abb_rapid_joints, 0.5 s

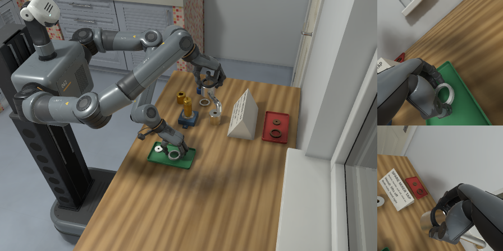R joints 96 37 -51 59 -111 83 -161, 675 -3 361, 4 -9 -100, 94 34 1, 42, tips 16 15 124, 26 74 125, 6 74 125, -14 43 57. L joints 86 34 -101 108 40 -68 108, 543 -67 23, 2 0 -100, -100 5 -2, 45, tips 17 -12 123, 26 -73 124, 6 -74 125, -13 -40 63. Torso joints 589. Base. Camera 840 -939 1077, -18 69 -70, 98 22 -4
T_ROB_R: MoveAbsJ [96.1,37.0,-51.5,59.2,-110.7,83.1,-161.4], vmax, fine, tool0;
T_ROB_R: g_MoveTo 42.5;
T_ROB_R: Set_thumb [16.3,14.9,123.6];
T_ROB_R: Set_index [26.0,73.9,124.8];
T_ROB_R: Set_middle [5.6,73.8,124.7];
T_ROB_R: Set_ring [-13.5,42.8,56.8];
T_ROB_L: MoveAbsJ [85.9,33.8,-101.3,107.9,40.0,-68.2,108.0], vmax, fine, tool0;
T_ROB_L: g_MoveTo 45.3;
T_ROB_L: Set_thumb [16.5,-11.6,123.4];
T_ROB_L: Set_index [25.9,-73.2,124.3];
T_ROB_L: Set_middle [5.6,-73.6,124.5];
T_ROB_L: Set_ring [-13.2,-40.2,63.5];
Set_torso [589.4];
Set_base [0.0,0.0,0.0];

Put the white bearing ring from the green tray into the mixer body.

T_ROB_R: MoveAbsJ [95.8,37.1,-51.7,59.8,-110.9,82.9,-161.1], vmax, fine, tool0;
T_ROB_R: g_MoveTo 27.6;
T_ROB_R: Set_thumb [23.1,66.8,101.7];
T_ROB_R: Set_index [24.0,46.0,116.4];
T_ROB_R: Set_middle [5.6,45.9,111.7];
T_ROB_R: Set_ring [-13.4,42.4,56.8];
T_ROB_L: MoveAbsJ [88.7,36.9,-99.7,111.3,43.1,-69.3,106.6], vmax, fine, tool0;
T_ROB_L: g_MoveTo 30.5;
T_ROB_L: Set_thumb [17.5,-26.1,122.5];
T_ROB_L: Set_index [24.9,-63.9,123.7];
T_ROB_L: Set_middle [5.6,-65.3,122.7];
T_ROB_L: Set_ring [-13.2,-41.2,57.5];
Set_torso [593.8];
